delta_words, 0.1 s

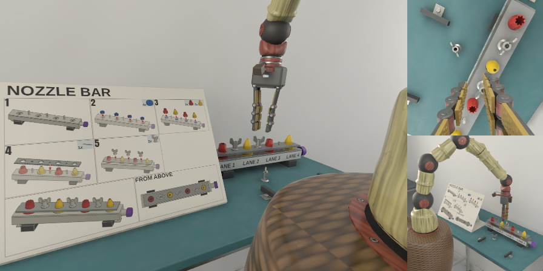R 197 127 674, 0 100 1, -82 0 58, 26. Base. Camera 289, 1 25 97, 100 -6 0

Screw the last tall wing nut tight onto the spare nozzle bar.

R down 12 near 30 ccw 8 B500500500
